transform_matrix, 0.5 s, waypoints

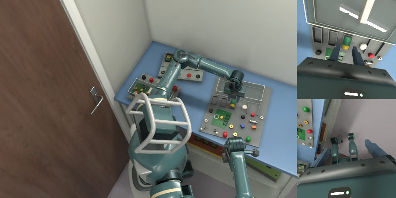R 334 -113 1103, 0 0 -100, 0 -100 0, 110. L 486 314 920, 0 0 -100, 87 -49 0, 37. Base. Camera 93 -585 2477, -4 55 -84, 98 -15 -15
right matrix: 1.000 -0.002 0.000 0.334 -0.002 -1.000 0.002 -0.113 0.000 -0.002 -1.000 1.103; gripper: 0.110
left matrix: 0.494 0.869 -0.002 0.486 0.869 -0.494 0.001 0.314 0.000 -0.003 -1.000 0.920; gripper: 0.037
base: 0.000 0.000 0.000

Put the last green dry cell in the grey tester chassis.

left matrix: 0.510 0.860 0.000 0.486 0.860 -0.510 0.000 0.314 0.000 0.000 -1.000 0.884
